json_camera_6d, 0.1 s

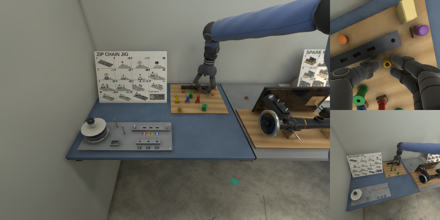R 250 -136 968, 0 73 68, 90 30 -32, 22, tips 0 -22 175, 15 22 177, -15 22 177. Base. Head -5 43. Camera 595, 0 -73 -68
{"arm": {"position": [0.250, -0.136, 0.968], "rotation": [0.434, -0.610, 0.663, 0.901, 0.297, -0.316], "gripper": 0.022, "thumb": [0.000, -0.022, 0.175], "index": [0.015, 0.022, 0.177], "middle": [-0.015, 0.022, 0.177]}, "base": [0.000, 0.000, 0.000], "head": [-0.090, 0.743]}

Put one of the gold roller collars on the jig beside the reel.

{"arm": {"position": [0.251, -0.133, 0.970], "rotation": [0.434, -0.610, 0.663, 0.901, 0.297, -0.316], "gripper": 0.015, "thumb": [0.000, -0.017, 0.174], "index": [0.015, 0.018, 0.177], "middle": [-0.015, 0.018, 0.177]}, "base": [0.000, 0.000, 0.000], "head": [-0.090, 0.746]}
